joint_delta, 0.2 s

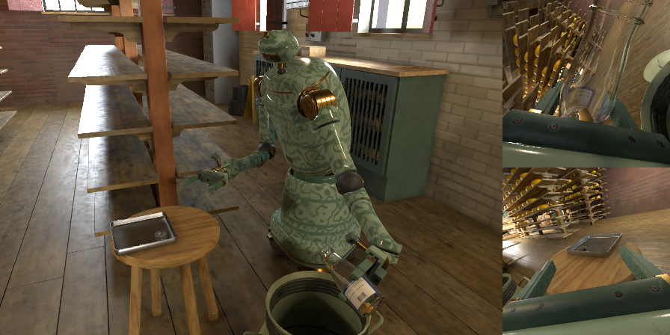R joints 25 -8 -31 92 -134 8 -57, 613 86 601, 81 59 0, 59 -81 0, 110. L joints 20 34 67 49 135 -58 19, 416 797 592, 90 43 0, 14 -28 -95, 71. Torso joints 47. Camera 914 1378 1180, -35 -87 -36, -93 37 0

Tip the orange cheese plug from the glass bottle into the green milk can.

L503505504490486491452490
